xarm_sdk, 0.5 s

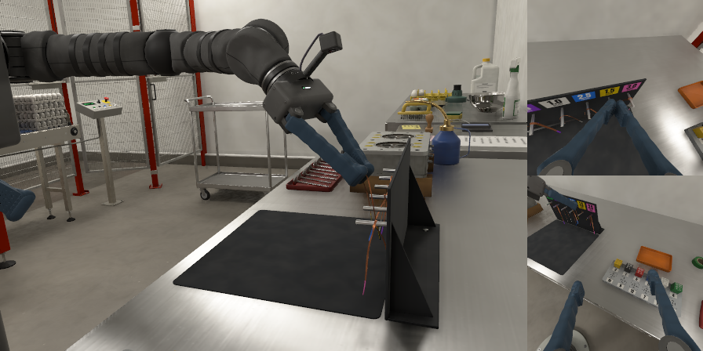R 495 -332 192, 74 18 -65, 36 -92 17, 124. L 808 -53 159, 61 -41 -67, -56 -83 0, 0. Camera 805 -610 299, -22 95 -25, 98 21 -5
right.set_servo_cartesian([494.6, -332.4, 192.5, 165.5, -48.0, 32.6])
right.set_gripper_position(850)
left.set_servo_cartesian([808.4, -52.8, 158.8, 179.6, -47.7, -33.6])
left.set_gripper_position(0)

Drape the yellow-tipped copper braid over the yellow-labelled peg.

right.set_servo_cartesian([494.5, -332.3, 192.6, 165.5, -48.1, 32.6])
left.set_servo_cartesian([825.5, -56.1, 132.7, 179.8, -48.0, -33.5])
